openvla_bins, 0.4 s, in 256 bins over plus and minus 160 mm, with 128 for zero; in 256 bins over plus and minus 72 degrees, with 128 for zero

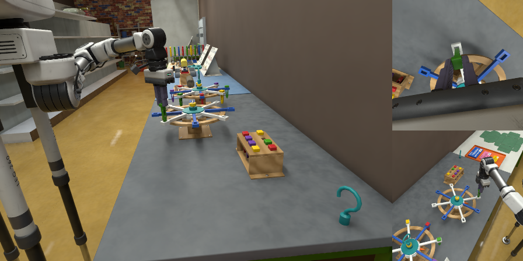R -125 -104 911, 8 92 38, -75 -20 64, 19. Base. Camera 402, -6 -93 -36

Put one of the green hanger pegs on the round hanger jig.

128 136 131 128 128 128 0 128 128 128
